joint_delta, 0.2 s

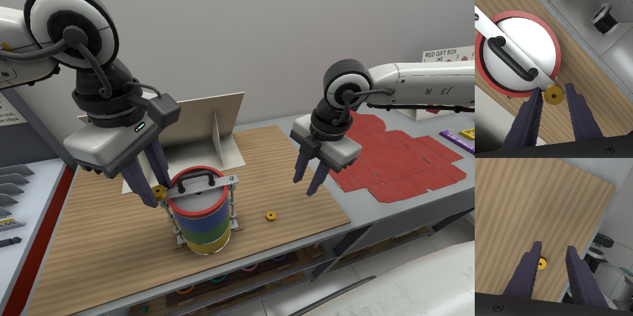R joints 116 68 -117 125 -84 83 -47, 365 -296 140, 0 0 -100, -98 -19 0, 36. L joints 102 19 -84 101 -77 98 -47, 398 34 233, 0 0 -100, -77 64 0, 34. Torso joints 361. Base. Head -21 45. Camera 146 -29 533, 66 -25 -71, -36 -93 0

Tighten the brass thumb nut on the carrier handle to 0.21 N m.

R499500500500499499500500 L520502475499516480759500 E500500
